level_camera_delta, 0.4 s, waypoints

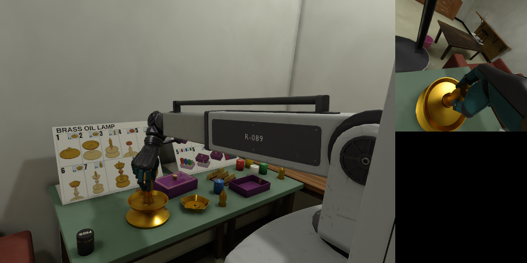R -144 374 762, 0 100 0, -26 0 -96, 25, tips 15 25 122, 24 64 123, 6 65 123, -8 29 64, -17 31 57. Base. Camera 493, 1 22 97, 100 -6 0

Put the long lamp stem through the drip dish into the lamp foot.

R499500500500587499485t502515496i499491498m500493497r500500499l501500501 B500500500
